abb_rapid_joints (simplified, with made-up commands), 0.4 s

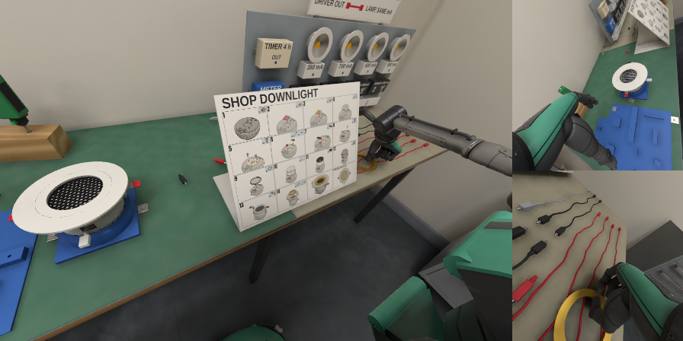R joints 96 89 -95 76 55 -73 89, 429 -719 783, 0 0 -100, -4 -100 0, 1, tips 18 34 107, 19 56 108, 6 44 66, -10 41 58, -21 40 53. L joints 136 85 -91 99 115 -86 -25, 472 373 1053, 0 0 -100, -70 71 0, 96, tips 15 12 123, 24 -106 124, 6 -107 125, -10 -41 66, -21 -39 59. Torso joints 151. Base. Head -28 32. Camera 187 -42 1191, 59 -40 -70, -46 -88 12
T_ROB_R: MoveAbsJ [96.2,89.3,-94.9,76.5,55.2,-73.2,88.9], v10, fine, tool0;
T_ROB_R: g_MoveTo 1.2;
T_ROB_R: Set_thumb [17.9,33.6,106.8];
T_ROB_R: Set_index [19.2,56.0,108.4];
T_ROB_R: Set_middle [6.5,43.6,65.8];
T_ROB_R: Set_ring [-9.5,40.9,58.4];
T_ROB_R: Set_little [-21.3,39.6,53.4];
T_ROB_L: MoveAbsJ [135.7,85.2,-91.1,99.5,115.2,-85.8,-25.3], v10, fine, tool0;
T_ROB_L: g_MoveTo 96.0;
T_ROB_L: Set_thumb [15.1,12.5,122.9];
T_ROB_L: Set_index [23.7,-105.8,123.9];
T_ROB_L: Set_middle [6.0,-106.6,125.0];
T_ROB_L: Set_ring [-9.9,-40.5,66.0];
T_ROB_L: Set_little [-21.1,-39.5,59.1];
Set_torso [150.5];
Set_base [0.0,0.0,0.0];
Set_head [-28.1,31.8];

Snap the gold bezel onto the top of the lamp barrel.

T_ROB_R: MoveAbsJ [97.0,90.0,-93.5,77.2,54.9,-75.1,87.7], v40, fine, tool0;
T_ROB_R: g_MoveTo 0.0;
T_ROB_R: Set_thumb [18.5,41.6,102.8];
T_ROB_R: Set_index [20.4,47.2,103.4];
T_ROB_R: Set_middle [6.5,44.6,63.8];
T_ROB_R: Set_ring [-10.5,41.9,56.4];
T_ROB_R: Set_little [-21.2,40.4,52.0];
T_ROB_L: Set_thumb [15.1,12.6,123.1];
T_ROB_L: Set_index [23.8,-105.8,123.9];
T_ROB_L: Set_ring [-9.9,-40.6,65.8];
T_ROB_L: Set_little [-20.8,-39.5,59.1];
Set_base [-0.2,-0.2,0.0];
Set_head [-28.0,31.8];
